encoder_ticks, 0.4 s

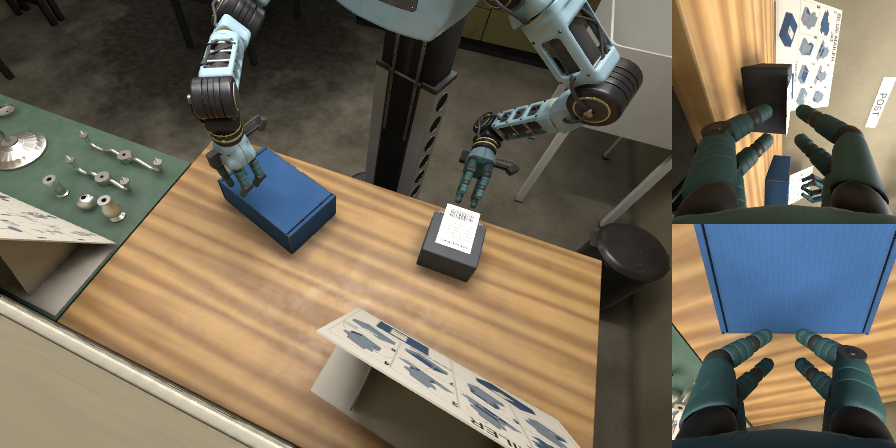R joints 51 4 -55 69 42 -100 -43, 512 -18 149, 0 0 -100, -3 100 0, 23, tips 19 -20 131, 19 20 131, -19 20 131, -19 -20 131. L joints -22 58 -85 98 -85 -108 -35, 149 351 75, 94 32 -11, 10 3 99, 24, tips 19 20 131, 19 -20 131, -19 -20 131, -19 20 131. Torso joints 791. Base. Camera 757 475 776, -40 -36 -84, -67 74 0
2632,2093,1426,2834,2525,915,1553,23,19,-20,131,19,20,131,-19,20,131,-19,-20,131,1794,2704,1086,3158,1084,814,1652,24,19,20,131,19,-20,131,-19,-20,131,-19,20,131,791,0,0,2048

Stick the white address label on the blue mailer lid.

2632,2093,1426,2836,2526,913,1554,24,19,-20,131,19,20,131,-19,20,131,-19,-20,131,1794,2734,1157,3191,1101,880,1643,8,19,14,130,19,-12,129,-19,-12,129,-19,12,130,791,0,0,2048
